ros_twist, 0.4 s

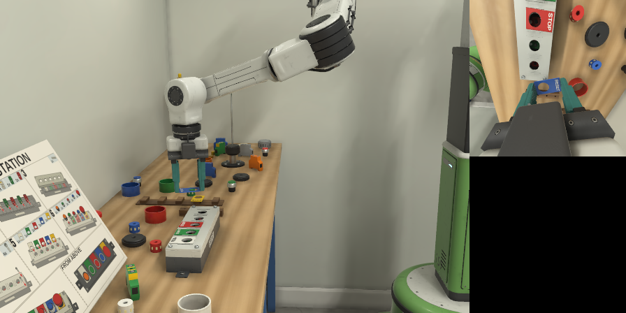R 689 310 110, 0 0 -100, 96 28 0, 50. Base. Camera 435 1451 459, 12 -97 -23, -99 -12 -3

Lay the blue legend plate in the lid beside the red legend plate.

twist: {linear: {x: -0.053, y: 0.143, z: -0.059}, angular: {x: -0.01, y: 0.00, z: -0.58}}
gripper: {position: 0.047}
cmd_vel: {linear: {x: 0.000, y: 0.000}, angular: {z: 0.000}}
